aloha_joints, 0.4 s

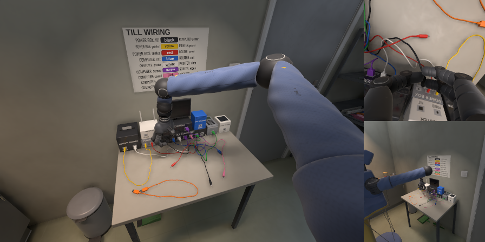R joints 103 32 -109 100 -71 4 51, 811 -123 921, 11 6 -99, -30 95 2, 0, tips 0 -13 160, 15 3 159, -15 12 161. Torso joints 664. Base. Head -17 32. Camera 143 -31 1501, 81 -25 -54, -29 -96 0
[1.803, 0.554, -1.898, 1.752, -1.245, 0.074, 0.888, 0.00, 0.000, -0.013, 0.160, 0.015, 0.003, 0.159, -0.015, 0.012, 0.161, 0.664, 0.000, 0.000, 0.000, -0.296, 0.561]

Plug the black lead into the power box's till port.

[1.682, 0.528, -1.865, 1.620, -1.148, 0.019, 1.083, 0.00, 0.000, 0.001, 0.149, 0.015, -0.006, 0.153, -0.015, -0.002, 0.153, 0.664, 0.000, 0.000, 0.000, -0.296, 0.561]
